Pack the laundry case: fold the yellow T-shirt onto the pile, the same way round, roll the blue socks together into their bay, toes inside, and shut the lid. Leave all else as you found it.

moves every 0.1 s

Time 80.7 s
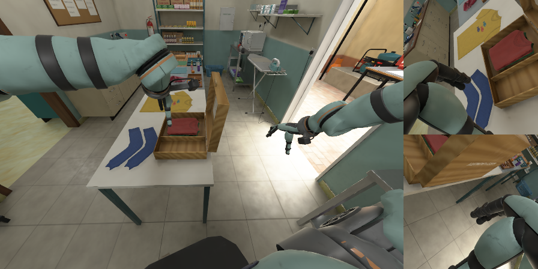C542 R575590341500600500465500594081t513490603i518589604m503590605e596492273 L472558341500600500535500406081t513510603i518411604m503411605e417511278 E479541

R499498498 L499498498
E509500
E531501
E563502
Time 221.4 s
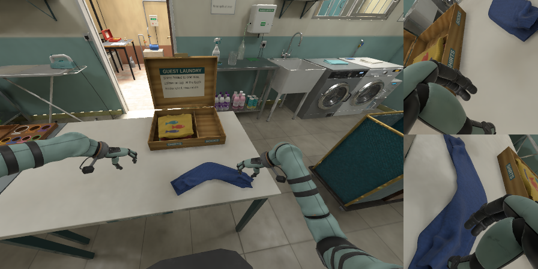C542 R553634332500600500407500537040t513513604i518565605m503566605e593615260 L420621336500600500422500437043t513488605i518433606m504433605e376546263 E491537

R501499499 L500498499500502500500
hold
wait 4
L501499499
hold
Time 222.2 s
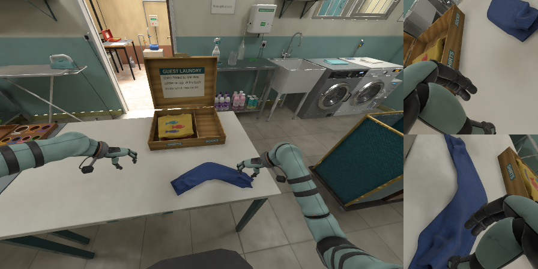C542 R553634332500600500407500537040t513513604i518565605m503566605e593615260 L420621336500600500421500438043t513488605i518433606m504433605e376547263 E491537

hold
hold
R500502499t500502500i500499500
R501505498t501508500i500495500m500498500
R501508498t500503500i500498500m500499500
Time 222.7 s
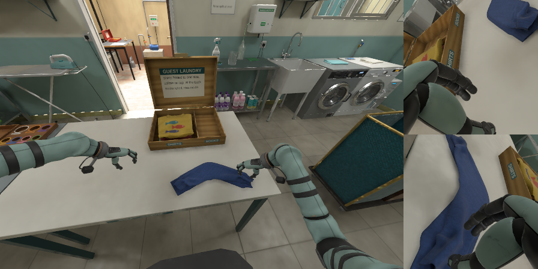C542 R553636332500600500407500537035t513517604i518563605m503565605e592615259 L420621336500600500421500438043t513488605i518433606m504433605e376547263 E491537

R500511498t500499500i500501500
R500512498i500502500
R500511498e492505497
R501511499e492505498
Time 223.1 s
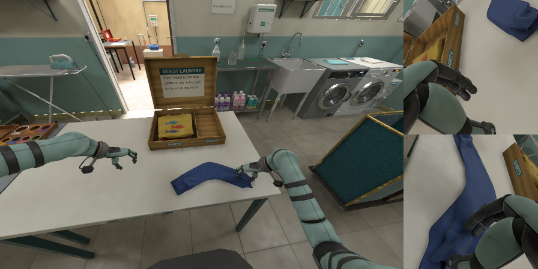C542 R553641332500600500407500537037t513514604i518564605m503565605e590617257 L420621336500600500421500438043t513488605i518433606m504433605e376547263 E491537

R500510499e494504498
R500508499500500500500e495502499
R500507499e496502499
R501505499e497501499
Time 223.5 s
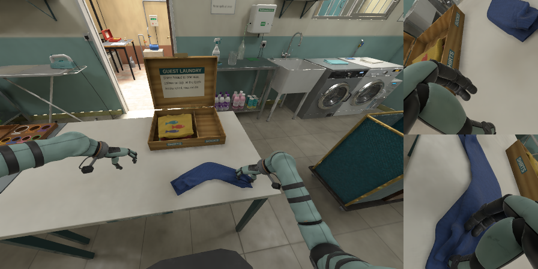C542 R553645332500600500407500537038t513514604i518564605m503565605e588618256 L420621336500600500421500438043t513488605i518433606m504433605e376547263 E491537

R501503499e497501500
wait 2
R501501499t500502500i500498500m500498500
Rt500508500i500495500 L501498499
Rt502524494i500485497m500492498
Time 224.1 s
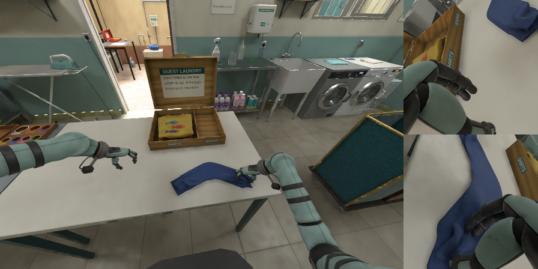C542 R553646332499600500407499537035t513516604i518563605m503564605e587619256 L420621337500600500421500438043t513488605i518433606m504433605e376547263 E491537

Rt504538485i499475492m501487496
Rt504536482i499475490m501486496
Rt503523488i499482493m500489498
Ri500482493m500490498
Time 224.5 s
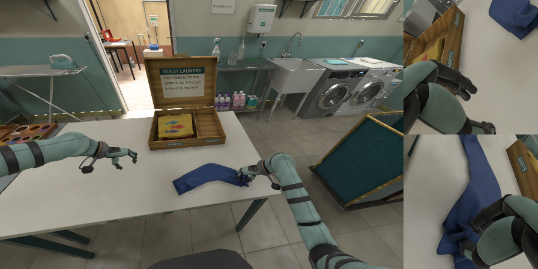C542 R553646332500600500407500537003t513537599i515551602m504554603e587619256 L420621336500600500421500438043t513488605i518433606m504433605e376547263 E491537

Rt504523487i502480492m500489497
Rt505525485i503479491m501489497
Rt506527484i503478490m502488496
Rt505527483i502477489m501488496
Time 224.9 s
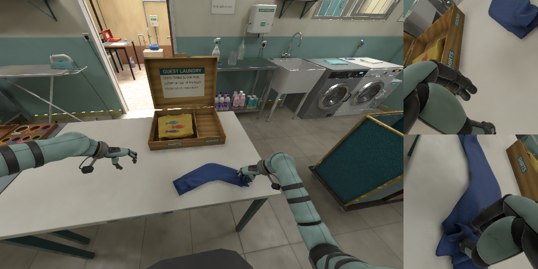C542 R553646332500600500407500537002t514537601i517550604m503552604e587619256 L420621336500600500421500438043t513488605i518433606m504433605e376547263 E491537

Rt504528482i500476488m501487495
Rt504529481i500475487
Ri500475487m501487494
hold
Rm501487494
Rt504530481i499475487
R501500499
R500494499499500497500
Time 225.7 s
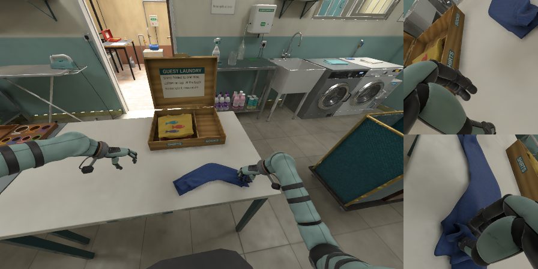C542 R553646332500600500407500537001t515536601i518550605m504550604e587619256 L420621336500600500421500438043t513488605i518433606m504433605e376547263 E491537

R498489500498500494500t504531480i498474486m500486494
R497486501497500494500
R496487501497499494500
R494489501496499491500t504532479i498473486m500486493
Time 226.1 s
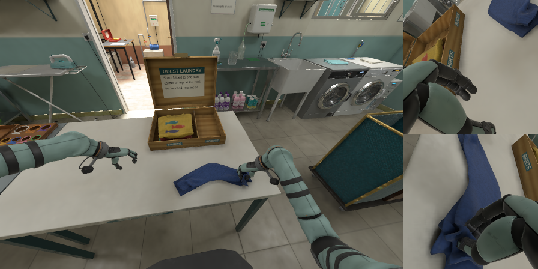C542 R552642332508600496408508537001t515536602i518549605m504550605e590616261 L420621336500600500421500438043t513488605i518433606m504433605e376546263 E491537

R493490502495500488500
R492491503495500486500t504533478i498473485m501486493
R490492503495500486500e495489527
R489494503494500486500t504534477i498473484e491489527
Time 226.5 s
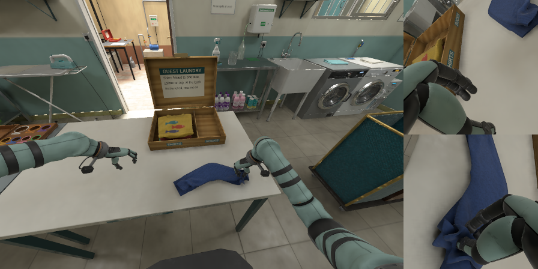C542 R550638333526596489411529535000t515536602i517549605m502547604e590611271 L420621336500600500421500438043t513488605i518433606m504433605e376547263 E491537

R489495503495500487500
R493496502497500492500m502487493
hold
hold
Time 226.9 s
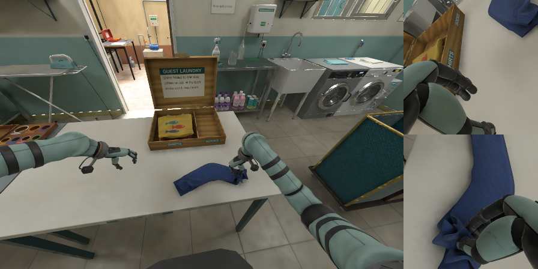C542 R546637334541590483417544533000t516535603i518548605m505547604e588608278 L421621336500600500421500438043t513488605i518433606m504433605e376546262 E491537

hold
hold
hold
R495500501498500494500
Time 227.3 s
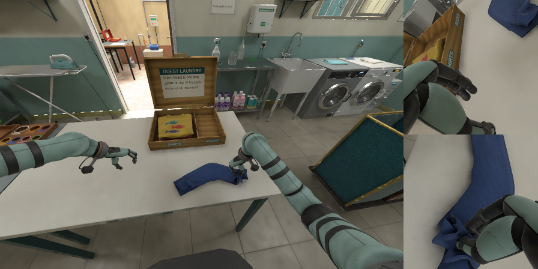C542 R546637334541590483416544533000t516535603i518548605m506547604e588608278 L420621336500600500421500438043t513488605i518433606m504433605e376546263 E491537

R490500503495500487500
R488500504494500485500
R488499504494500485500
R489499503494500485500
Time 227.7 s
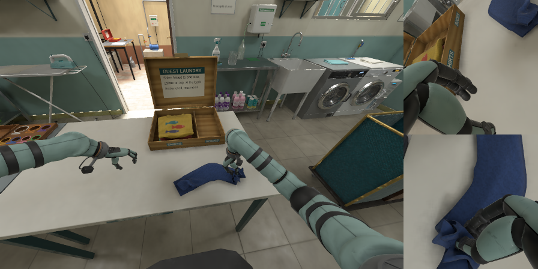C542 R542637336559577476428564528000t516535603i518548605m506547604e582602289 L420621336500600500421500438043t513488605i518433606m504433605e376546262 E491537

R490500503495500485500e483479527
R490501503495500486500e483477526
R490503503495500487500e479481521
R490506503495500488500e473488515
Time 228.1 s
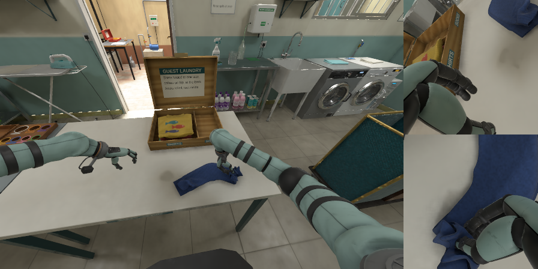C542 R537638338576557469447582521000t516535603i518548605m506547604e573593300 L420621336500600500421500438043t513488605i518433606m504433605e376546262 E491537

R491507503496500489500i497474485
R495504501498500494500
hold
hold
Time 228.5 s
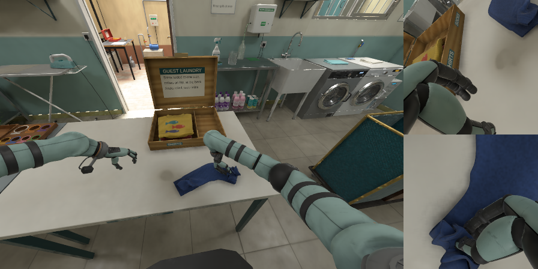C542 R536640338580550467454587518000t516535603i518548605m506547604e566591302 L421621336500600500421500438043t513488605i518433606m504433605e376546262 E491537

hold
hold
hold
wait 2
R498499500
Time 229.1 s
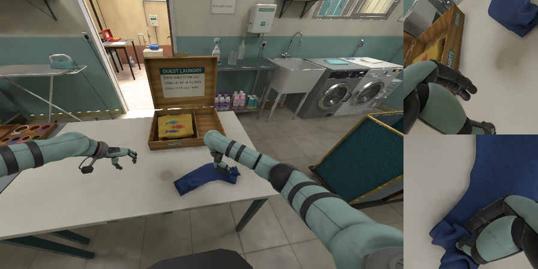C542 R536640338580550468453586519000t516535603i518548605m506547604e566591302 L421621336500600500421500438043t513488605i518433606m504433605e376546262 E491537

R495500502
R493500502
R494499501t503535478m498488494
Rt501526486i498481491m498492496
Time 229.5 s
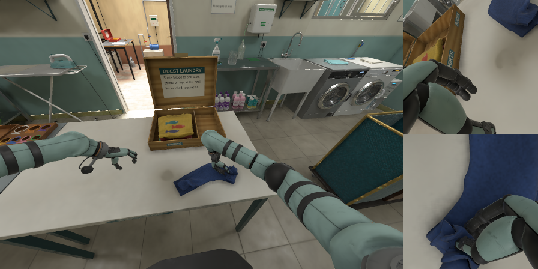C542 R533641340580550467453586519000t516535603i518548605m506547604e563591303 L421621336500600500421500438043t513488605i518433606m504433605e376546262 E491537

R500498499t498506497i499496498m498502500
Rt497490501i499506500m499508501
Rt497488501i500508500m500509501
Rt497487501i500508500m500508500
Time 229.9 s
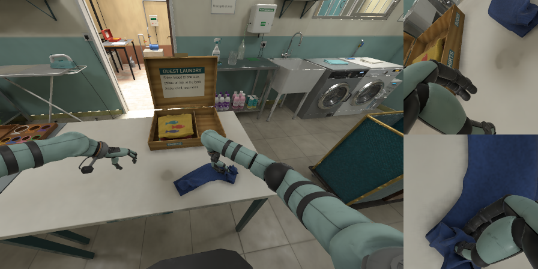C542 R533640340580550468453586519011t514528604i518552605m503553605e562591303 L421621336500600500421500438043t513488605i518433606m504433605e376546262 E491537

Rt498493501m500504501
Rt499498500i500501500m500501500
R500498499t500499500i500501500m500501500
R494494502502500504500
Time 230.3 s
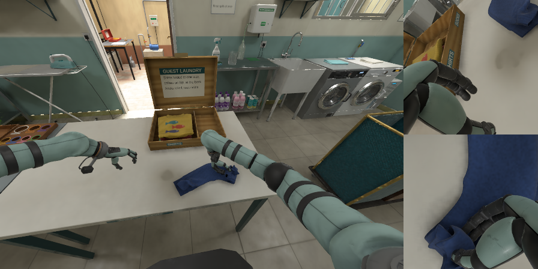C542 R532640340580550468453586519022t512522604i518556605m504556605e562591303 L421621336500600500421500438043t513488605i518433606m504433605e376546262 E491537

R489490504504500509500
R489488504504500511500
R491488503504500511500
R494489501504500510500
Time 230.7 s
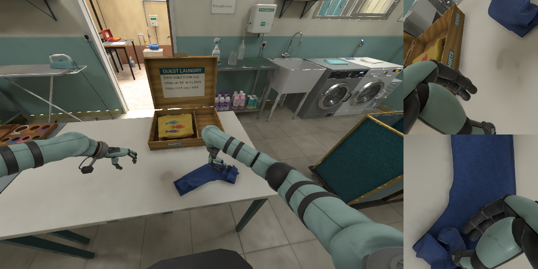C542 R527637342572564471441577524023t512521604i518557605m504557605e564591303 L421621336500600500421500438043t513488605i518433606m504433605e376546262 E491537

R497489500504500511500t500497500i500504500m500503500
R500488500505500513500t500492500i500508500m500508500
R503488498506500515500
R505489497506500515500
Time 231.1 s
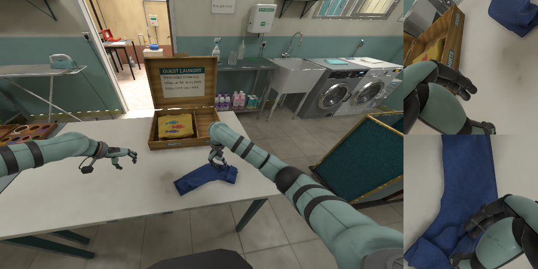C542 R526633342558579477427562529035t512516604i518563605m504563605e572593300 L421621336500600500421500438043t513488605i518433606m504433605e376546262 E491537

R507489497506501515500
R508489497505500516500e519513483
R510489496505500516500
R512489495506500515500
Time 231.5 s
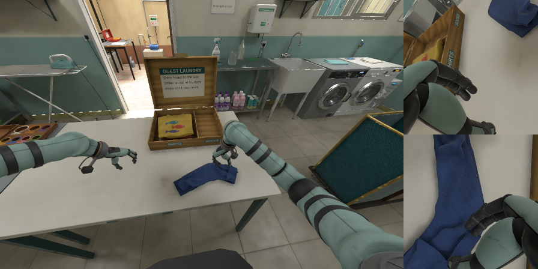C542 R528628342537592485415540534039t512514604i518565605m504565605e582598292 L420621336500600500421500438043t513488605i518433606m504433605e376546262 E491537

R513490494506500514500
R510494496503500509500
hold
R500499499
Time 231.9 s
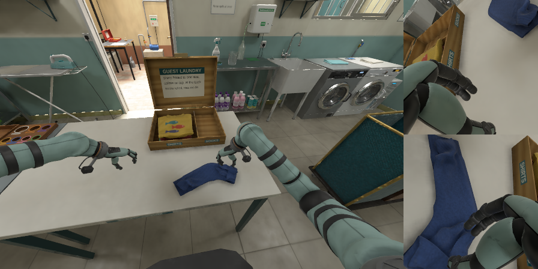C542 R531626341523597490410525536039t512514604i518565605m504565605e587602287 L420621336500600500421500438043t513488605i518433606m504433605e375546263 E491537

hold
hold
hold
R505501497502500503500t501503500i500499500
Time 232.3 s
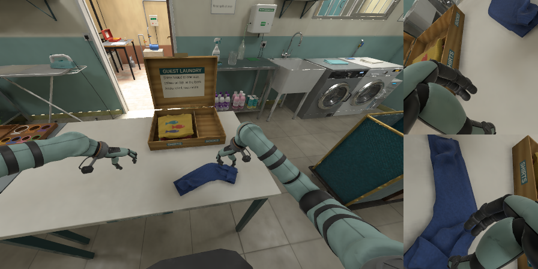C542 R531626340524597490410526536039t512514604i518565605m504565605e587601286 L421621336500600500421500438043t513488605i518433606m504433605e376546262 E491537

R510504496503500507500t501511499i500494500m500497500
R514508496504500510500t501504500i500498500m500499500
R516510495505500512500t501511498i500493499m500496499
R517511494505500514500t500495500i500502500m500500501
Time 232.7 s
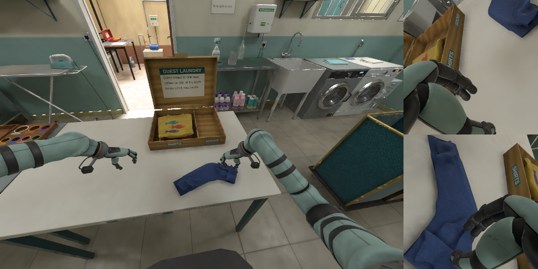C542 R536630339510599496408510537029t513521604i518561605m504563605e591607277 L420621336500600500421500438043t513488605i518433606m504433605e376546262 E491537

R517512495506500515500t499494501m500500501e501519467
R515513496506500516500i500504501
R511513496506500515500
R508512497506501514500t500499500m500500499
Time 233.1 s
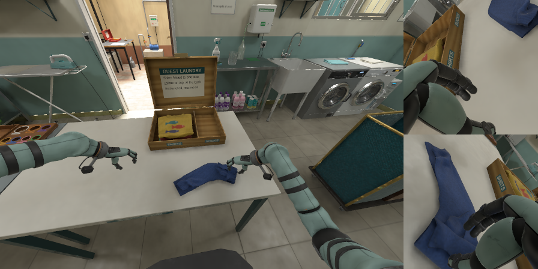C542 R541635338488599503408488536035t513515605i518563605m504563606e591615263 L420621336500600500421500438043t513488605i518433606m504433605e376546263 E491537

R506512498505501512500
R503512499503500507500
R499511499
R498509500
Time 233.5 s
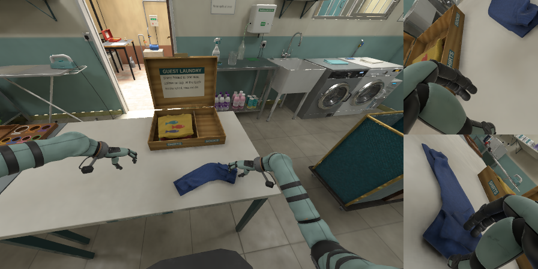C542 R542642338474596510411472536036t513515604i518564605m504563605e588618257 L420621336500600500421500438043t513488605i518433606m504433605e376547263 E491537

R498508500
R497506500
R497504500t500503500i500497500m500498500
Rt500506499i500496499m500499500
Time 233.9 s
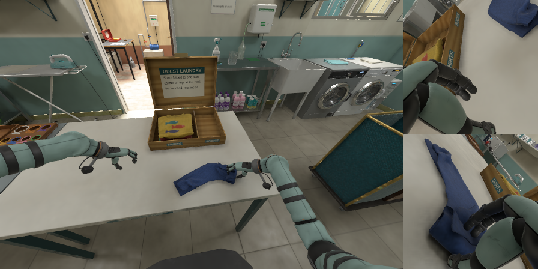C542 R541645338474596510411472536035t513515604i518563605m504563605e586619257 L420621336500600500421500438043t513488605i518433606m504433605e376547263 E491537

R500501499t502519496i500488498m500495499
Rt503530490i499481494m500490497
Rt502524492i499484496m500491498
Rt502517493i499487496m500491498
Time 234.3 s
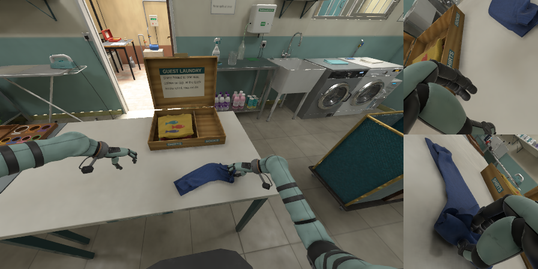C542 R541645338474596510411472536005t514536600i517552603m504555603e586619257 L420621336500600500421500438043t513488605i518433606m504433605e376547263 E491537

Rt502514494i500487496m500493499
Rt502516492i500485494m500493498
R500500500t504524486i500479490m500490496
Rt504525485i499478490m501489496
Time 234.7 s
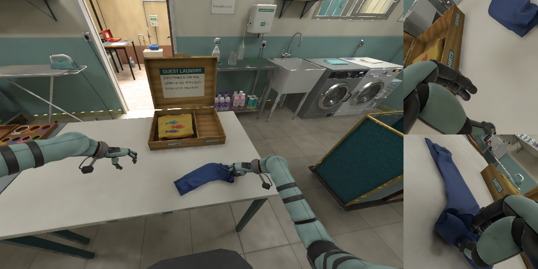C542 R541645338474596510411472536003t514536600i517551604m503552603e586619257 L420621336500600500421500438043t513488605i518433606m504433605e376547263 E491537

R500500499t504527484i499476489m501489496
R500501499t504527483m501489496
Rt504528482i499475487m500488495
R500501500t504529482i498474487m500487495
hold
Rt504530481
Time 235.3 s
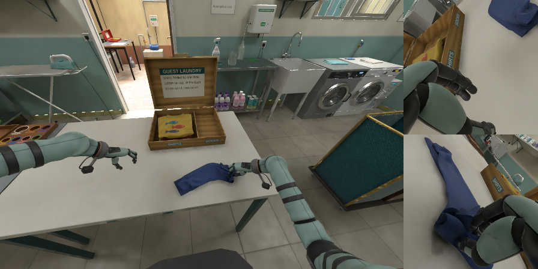C542 R541646339474596510411472536002t514536601i518551605m504550604e586619258 L420621337500600500421500438043t513488605i518433606m504433605e376547263 E491537

R500501499i498473486m501487494
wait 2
Rt504531480
hold
R500500499500500499500
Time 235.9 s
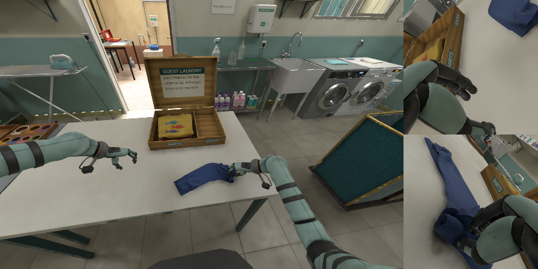C542 R541646339474596510411472536002t515536602i518551605m505550604e586619258 L420621336500600500421500438043t513488605i518433606m504433605e376547263 E491537

R498497500497500493500i498472486m499486494e499498507
R497492500495500487500
R496490501494500485500i498472485
R495489501494500485500t504533478i498472484m499486493
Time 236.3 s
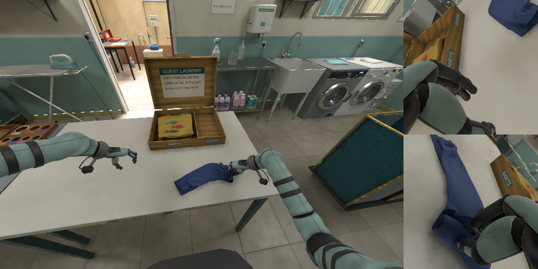C542 R540643339490599504408489537002t515535602i518550605m505549605e587616263 L420621336500600500421500438043t513488605i518433606m504433605e376547263 E491537

R495490501494500485500i498472484
R494491501494500485500
R493492502494500484500
R492492503493500483500
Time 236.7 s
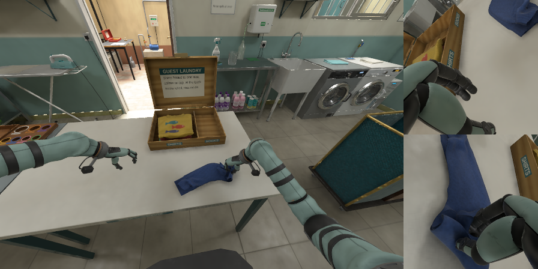C542 R538640339514599494408515537001t515535602i518550605m506548604e588611274 L420621336500600500421500438043t513488605i518433606m504433605e376546263 E491537

R490493503493500484500
R489494504494500484500e483487529
R489495503494500483500e479487528
R489496503493500483500
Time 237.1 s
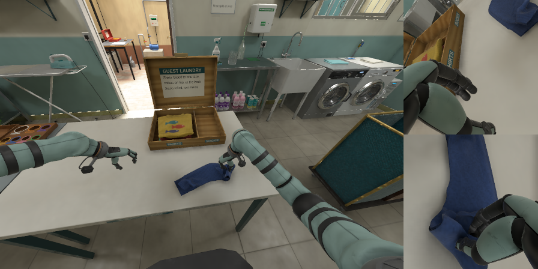C542 R534638341539591484416542534001t515535603i518549605m506548604e582604286 L420621336500600500421500438043t513488605i518433606m504433605e376546262 E491537

R489498503494500484500
R490499503494500485500i498473485
R490500503494500485500t504535477
R491501503494500485500
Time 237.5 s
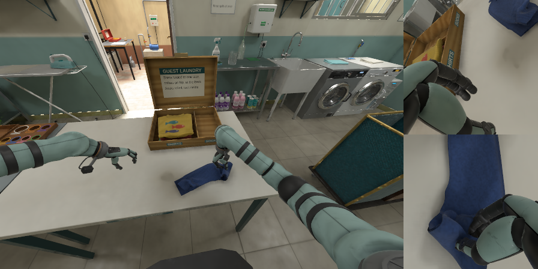C542 R531637342557578476427562529001t515534603i518548605m506547604e572597297 L421621336500600500421500438043t513488605i518433606m504433605e376546262 E491537

R490502503494499485500
R490502503494499485500i498473485
R491503502495500485500
R492504502495500486500m498488494
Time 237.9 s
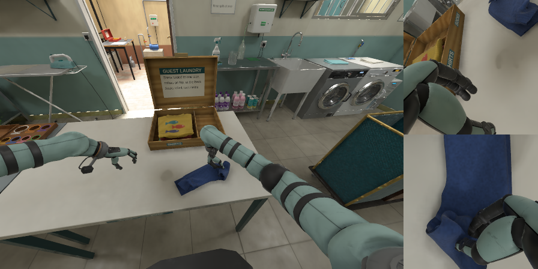C542 R527639344574560470444580522001t515534603i518548605m506547604e557591303 L421621336500600500421500438043t513488605i518433606m504433605e376546262 E491537

R495502500497500491500
R499499499t505537476m499488494
Ri498473485m501488494
hold
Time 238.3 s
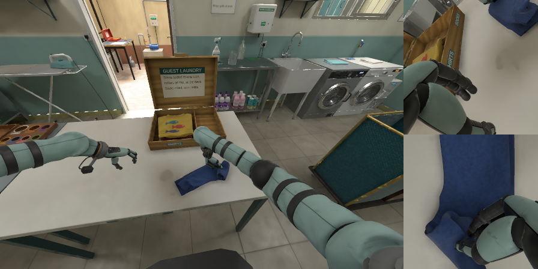C542 R525639344580550467454587519001t514533603i518548605m503546604e551589304 L421621336500600500421500438043t513488605i518433606m504433605e376546262 E491537

hold
Rt505538475i498472484m501488493
hold
hold
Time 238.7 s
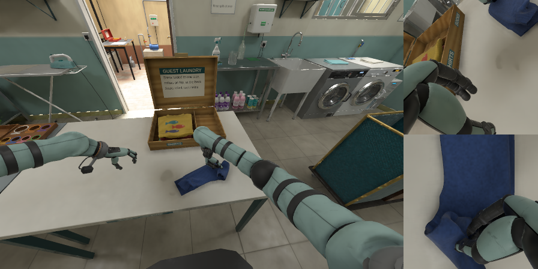C542 R525639344580550467454587519000t514533604i518547605m502545604e551589304 L421621336500600500421500438043t513488605i518433606m504433605e376546262 E491537

Rm502488494
hold
hold
Rt504539474
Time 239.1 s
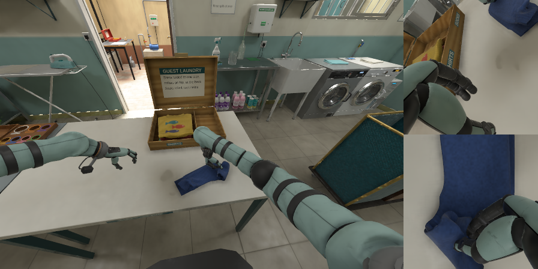C542 R525639344580550467454587519000t516533604i518547605m507545604e551589304 L421621336500600500421500438043t513488605i518433606m504433605e376546262 E491537

hold
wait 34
R498499500
R495500501t503538475
R496499500t501529484i498481490m497492495
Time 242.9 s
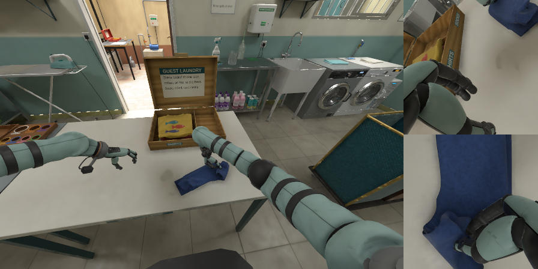C542 R524640345580550467454587519000t516533604i518547605m507545604e549589304 L421621336500600500421500438043t513488605i518433606m504433605e376546262 E491537

Rt498508496i499497497m497502499
Rt497491500i500508500m497510501
Rt497488500i499510500m498511501
Rt498487501i500510501m498511501
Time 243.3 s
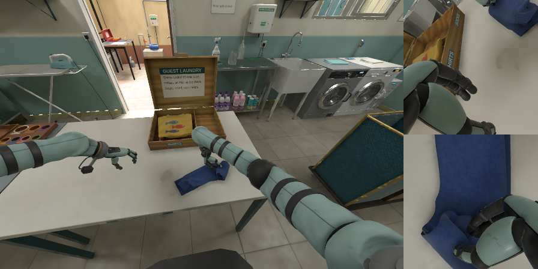C542 R523640345580550467454587519017t513525604i518554605m504555605e549588304 L421621336500600500421500438043t513488605i518433606m504433605e376546262 E491537

Rt499493500i500505500m499505500
Rt500498500i500501500m500501500
R500498499500500501500t500498500i500501500m500502500
R495494501502500505500i500502500m500503500
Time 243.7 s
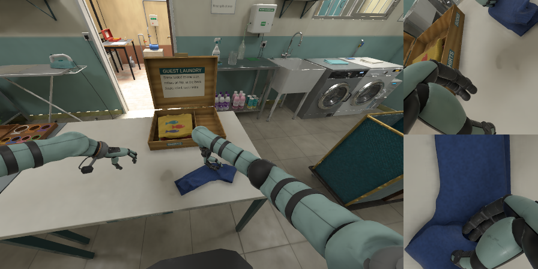C542 R523640345579551468452586519025t513520604i518558605m503558605e549588304 L421621336500600500421500438043t513488605i518433606m504433605e376546262 E491537

R490489503504500509500m500504500
R489487503504500510500m500502500
R491487502504500510500
R495487501504500511500m500499500
